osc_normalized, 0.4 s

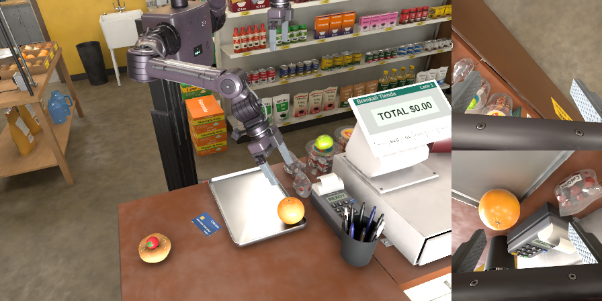R 665 -471 132, 50 -3 -86, 5 100 -1, 100. L 508 -62 371, 0 0 -100, 0 100 0, 110. Camera 900 -1173 698, -42 72 -55, 88 46 -8

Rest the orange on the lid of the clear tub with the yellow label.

[0.006, -0.273, -0.149, 0.000, -0.116, -0.058, -0.83, 0.001, -0.002, 0.000, 0.000, 0.000, 0.000, -1.00]
